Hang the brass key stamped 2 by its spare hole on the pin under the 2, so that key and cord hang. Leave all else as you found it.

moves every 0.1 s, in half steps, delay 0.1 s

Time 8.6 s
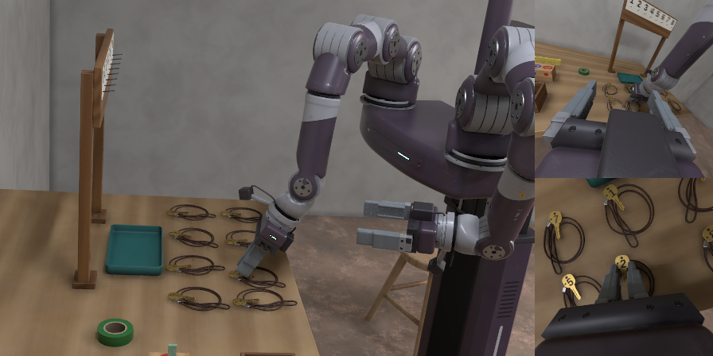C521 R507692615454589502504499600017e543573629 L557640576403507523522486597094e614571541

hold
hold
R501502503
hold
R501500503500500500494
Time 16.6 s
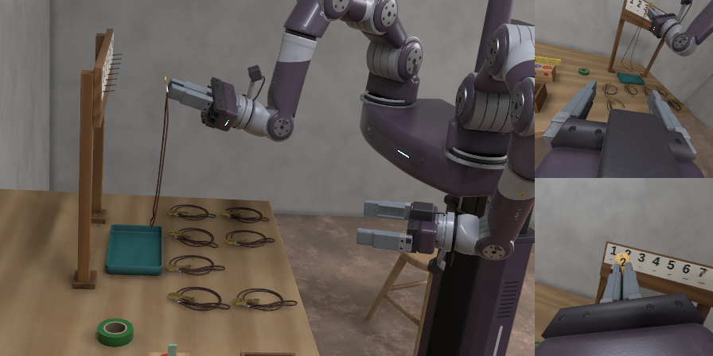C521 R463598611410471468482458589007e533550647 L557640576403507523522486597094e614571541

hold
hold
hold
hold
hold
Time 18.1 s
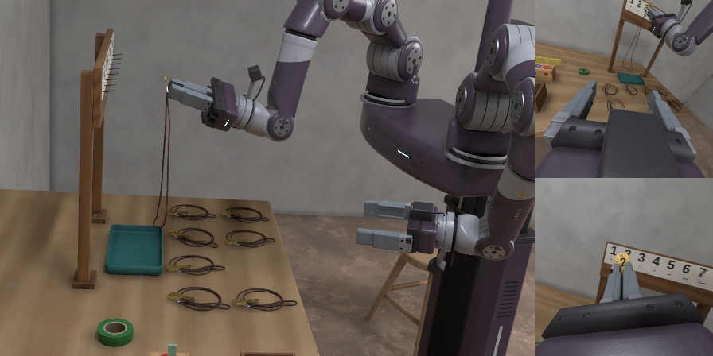C521 R463598611410471468482458589007e533550647 L557640576403507523522486597094e614571541

hold
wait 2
R487502502
R472506500
R459510499
R450514499498502499500
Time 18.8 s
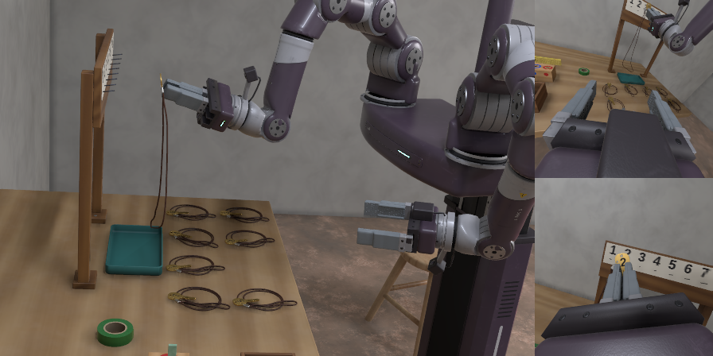C521 R460598611410471468482458589007e532552648 L557640576403507523522486597094e614571541

R445514498
R448512498
R455508497500500500500
R466506499
R482504503
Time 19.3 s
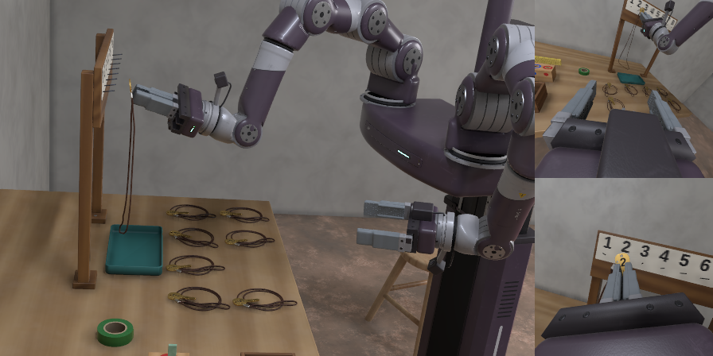C521 R446602609409471470483459590007e525560649 L557640576403507523522486597094e614571541

hold
hold
hold
hold
hold
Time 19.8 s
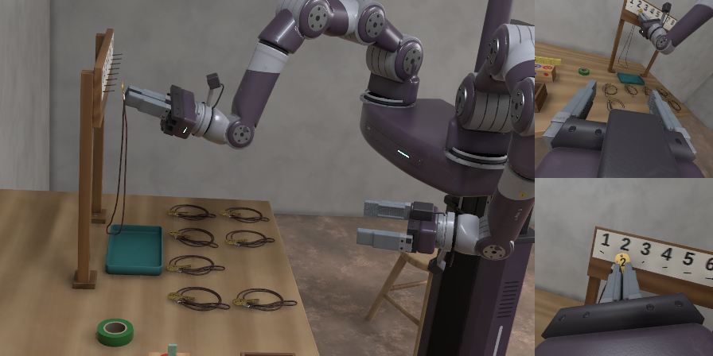C521 R443603609409471470483459590007e524561649 L557640576403507523522486597094e614571541

hold
hold
hold
hold
hold
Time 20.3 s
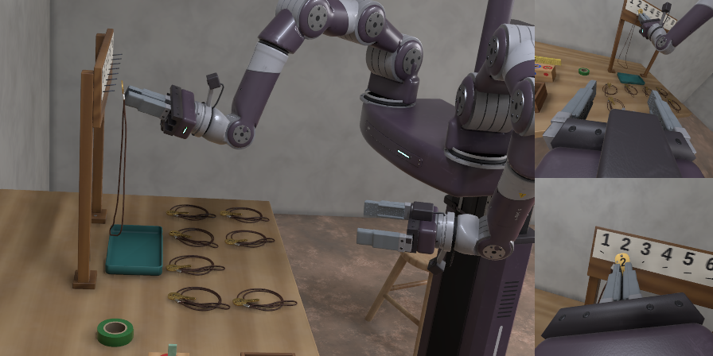C521 R443603609409471470483459590007e524561649 L557640576403507523522486597094e614571541

hold
hold
hold
hold
hold
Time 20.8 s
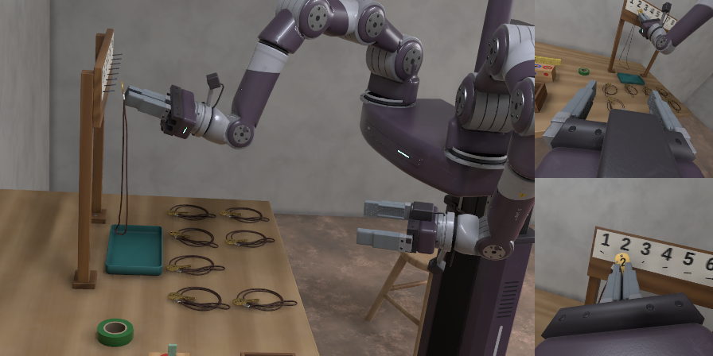C521 R443603609409471470483459590007e524561649 L557640576403507523522486597094e614571541

hold
hold
hold
hold
hold
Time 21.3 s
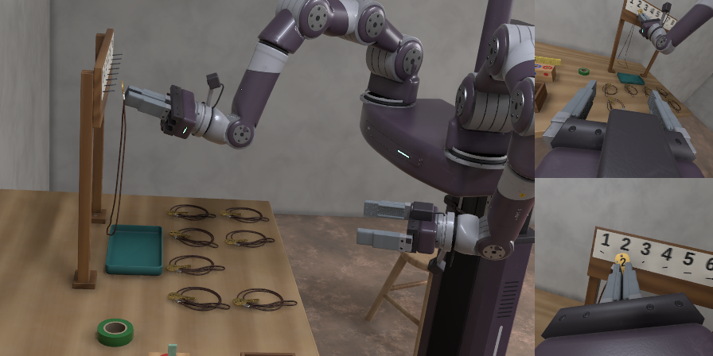C521 R443603609409471470483459590007e524561649 L557640576403507523522486597094e614571541

hold
hold
hold
hold
hold
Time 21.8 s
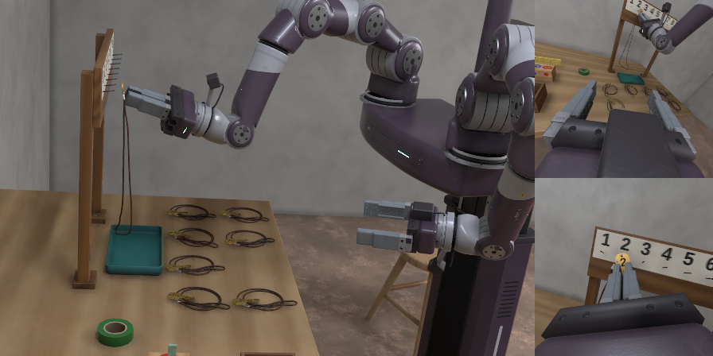C521 R443603609409471470483459590007e524561649 L557640576403507523522486597094e614571541

hold
hold
hold
R499498502
R496498500
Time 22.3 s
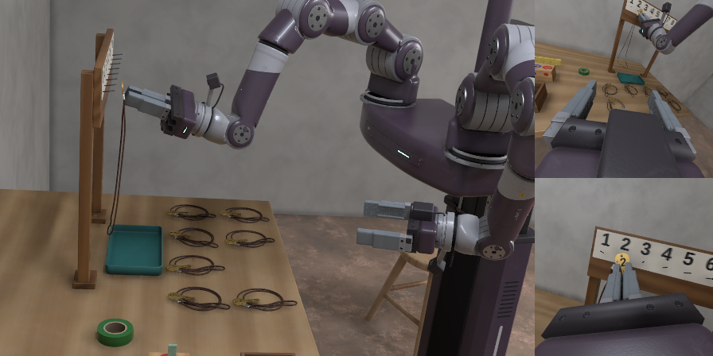C521 R443603609409471470483459590007e524561649 L557640576403507523522486597094e614571541

R493498500
R490500501
R490500501
R490500501
R490500501
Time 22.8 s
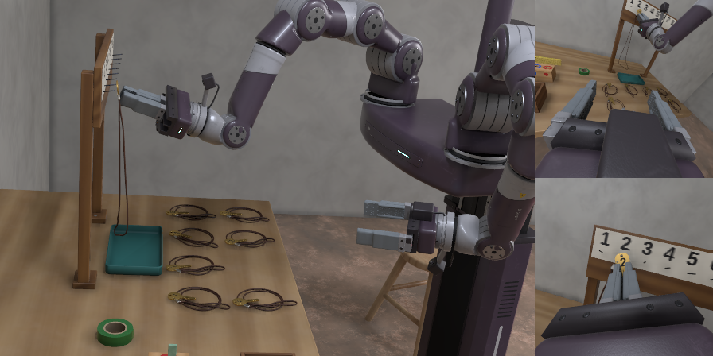C521 R441603608409471470483459590007e523562649 L557640576403507523522486597094e614571541

R489500503
R489500503
R487500502
R490500501
R492500502
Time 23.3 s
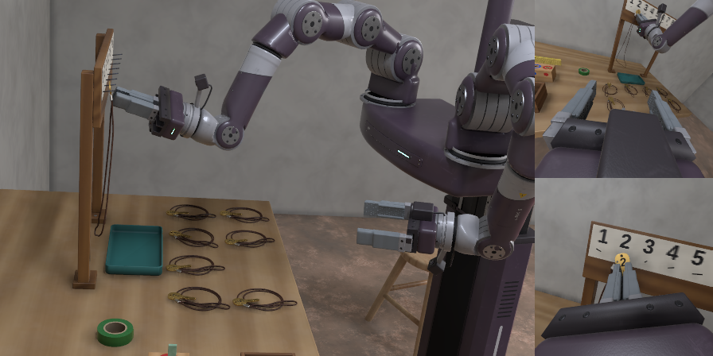C521 R437604608409471470483459590007e522564650 L557640576403507523522486597094e614571541

R496500502
hold
hold
hold
hold
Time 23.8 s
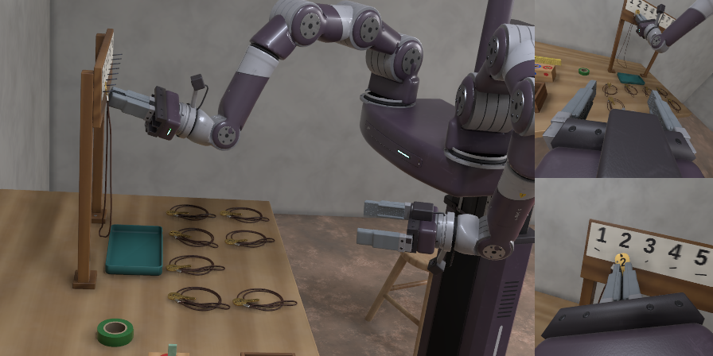C521 R436604608409471470483459590007e521565650 L557640576403507523522486597094e614571541

hold
hold
hold
R502498504499502502500
hold
